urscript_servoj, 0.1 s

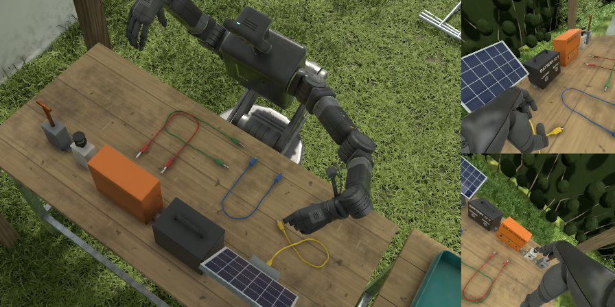R joints 167 22 -84 50 -82 115 -149, 466 -188 453, 0 0 -100, 100 0 0, 96, tips 15 -12 123, 21 106 124, 4 106 125, -13 107 122, -28 104 102. L joints 128 55 -78 44 116 -99 -21, 585 436 171, -19 -33 -92, -87 49 0, 15, tips 17 -25 107, 17 -68 108, 6 -43 74, -10 -40 65, -21 -39 59. Torso joints 108. Base. Camera 1232 536 1527, -45 -24 -86, -56 83 6
servoj([2.9202, 0.3894, -1.4632, 0.8762, -1.4325, 2.0125, -2.6031]) # right
rq_move(0) # right
set_thumb([0.015, -0.012, 0.123]) # right
set_index([0.021, 0.106, 0.124]) # right
set_middle([0.004, 0.106, 0.125]) # right
set_ring([-0.013, 0.107, 0.122]) # right
set_little([-0.028, 0.104, 0.102]) # right
servoj([2.2383, 0.9584, -1.3545, 0.7648, 2.0188, -1.7326, -0.3734]) # left
rq_move(215) # left
set_thumb([0.017, -0.025, 0.107]) # left
set_index([0.017, -0.068, 0.108]) # left
set_middle([0.006, -0.043, 0.074]) # left
set_ring([-0.010, -0.040, 0.065]) # left
set_little([-0.021, -0.039, 0.059]) # left
set_torso([0.108])
set_base([0.000, 0.000, 0.0000])

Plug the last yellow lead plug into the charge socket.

servoj([2.2250, 0.9681, -1.3517, 0.7826, 2.0213, -1.7214, -0.3719]) # left
rq_move(216) # left
set_thumb([0.017, -0.026, 0.107]) # left
set_index([0.017, -0.069, 0.108]) # left
set_little([-0.021, -0.039, 0.060]) # left
set_base([0.000, 0.000, -0.0001])
